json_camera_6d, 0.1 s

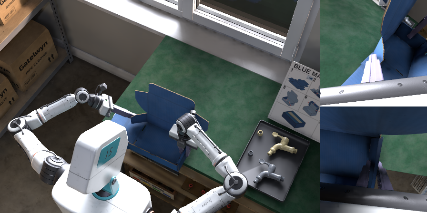R 107 197 1941, 3 52 85, 88 40 -27, 19. L -122 47 2062, 86 37 34, 16 45 -88, 0. Base. Camera 2549, -3 -52 -85
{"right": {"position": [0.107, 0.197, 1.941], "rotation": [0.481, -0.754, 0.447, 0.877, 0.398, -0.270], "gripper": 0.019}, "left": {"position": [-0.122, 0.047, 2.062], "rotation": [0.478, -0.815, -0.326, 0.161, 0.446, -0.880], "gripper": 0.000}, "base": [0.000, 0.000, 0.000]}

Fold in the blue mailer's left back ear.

{"right": {"position": [0.107, 0.198, 1.942], "rotation": [0.485, -0.751, 0.448, 0.874, 0.394, -0.285], "gripper": 0.010}, "left": {"position": [-0.123, 0.067, 2.052], "rotation": [0.446, -0.870, -0.210, 0.207, 0.328, -0.922], "gripper": 0.000}, "base": [0.000, 0.000, 0.000]}
